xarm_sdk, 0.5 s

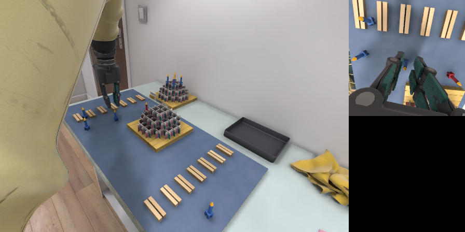R 779 96 895, -1 0 -100, 74 -68 -1, 22. Camera 232 -288 1229, 83 18 -53, 25 -97 6
arm.set_servo_cartesian([779.2, 95.6, 894.8, -179.7, 0.5, 47.5])
arm.set_gripper_position(167)

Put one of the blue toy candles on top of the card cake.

arm.set_servo_cartesian([778.9, 94.9, 856.3, -179.7, 0.4, 49.5])
